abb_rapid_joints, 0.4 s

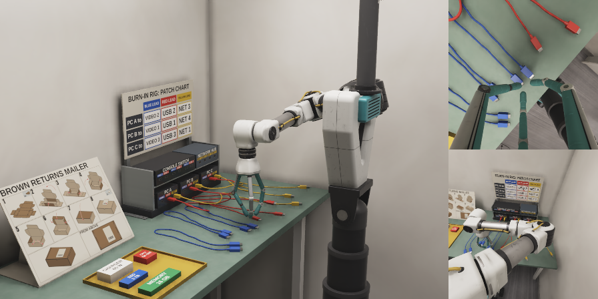R joints 74 45 -96 133 73 -85 -97, 391 -104 63, -6 1 -100, -99 -10 6, 21, tips 0 -11 199, 21 12 200, -13 7 200. Torso joints 417. Base. Camera -510 1583 781, 50 -83 -25, -86 -51 0
MoveAbsJ [73.8,45.4,-95.6,132.9,72.5,-85.2,-96.9], vmax, fine, tool0;
g_MoveTo 20.9;
Set_thumb [0.0,-10.9,199.4];
Set_index [21.4,12.3,199.5];
Set_middle [-13.1,7.3,199.7];
Set_torso [416.7];
Set_base [0.0,0.0,0.0];

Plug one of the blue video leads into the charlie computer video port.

MoveAbsJ [73.2,46.5,-95.8,131.5,72.1,-84.4,-98.5], vmax, fine, tool0;
g_MoveTo 20.7;
Set_thumb [0.0,-11.0,199.4];
Set_index [21.4,12.4,199.5];
Set_middle [-12.6,6.7,200.4];
Set_base [0.2,0.0,0.0];
